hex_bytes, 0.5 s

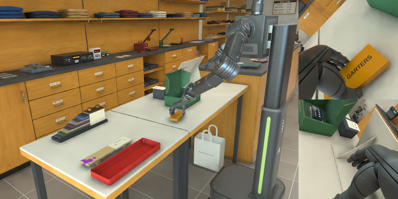R 506 381 1951, -3 100 -1, -99 -3 -16, 74, tips 13 -4 104, 18 83 105, 3 83 105, -11 83 102, -23 80 90. L 164 548 1385, -2 100 1, 84 3 -55, 52, tips 14 -12 104, 17 -78 107, 3 -75 105, -10 -75 102, -23 -75 92. Base. Camera 1372, -1 31 95, 100 3 0

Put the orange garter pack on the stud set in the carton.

8008008008008008001448008008008008008008008008008008008008008008008D57AC47B8038018238D77F87E27FB8008197FF7FE8277F47FF821800805827802800800800
